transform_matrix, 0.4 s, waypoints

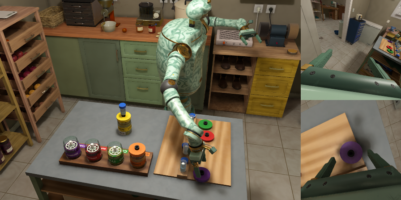R 358 -753 70, 24 -1 -97, 2 -100 1, 98. L 434 375 266, 60 -72 -34, -76 -65 1, 110. Base. Camera 527 -1673 1125, -34 74 -58, 92 40 -3
right matrix: 0.970 0.018 0.241 0.358 0.020 -1.000 -0.006 -0.753 0.241 0.011 -0.970 0.070; gripper: 0.098
left matrix: 0.229 -0.763 0.605 0.434 -0.253 -0.647 -0.720 0.375 0.940 0.012 -0.341 0.266; gripper: 0.110
base: 0.000 0.000 0.000

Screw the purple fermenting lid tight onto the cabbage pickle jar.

right matrix: 0.967 0.019 0.256 0.363 0.020 -1.000 -0.001 -0.753 0.256 0.006 -0.967 0.028
left matrix: 0.228 -0.763 0.605 0.433 -0.252 -0.647 -0.720 0.375 0.940 0.012 -0.340 0.266
